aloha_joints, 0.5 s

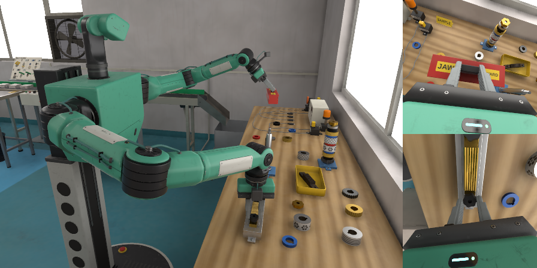R joints 87 29 -98 84 -92 80 -46, 656 -142 891, 0 -1 -100, 98 19 0, 27. L joints 83 74 -62 95 71 -72 -154, 675 546 1166, 68 8 -73, 11 -99 0, 35. Torso joints 632. Base. Camera 694 -945 1467, -24 91 -35, 97 25 -1
[1.455, 1.289, -1.088, 1.651, 1.237, -1.259, -2.684, 0.32, 1.512, 0.515, -1.715, 1.474, -1.614, 1.394, -0.799, 0.25, 0.632, 0.000, 0.000, 0.000]

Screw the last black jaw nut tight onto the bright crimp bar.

[1.460, 1.287, -1.086, 1.648, 1.239, -1.265, -2.686, 0.23, 1.519, 0.519, -1.719, 1.481, -1.608, 1.385, 0.296, 0.00, 0.629, 0.000, 0.000, 0.001]
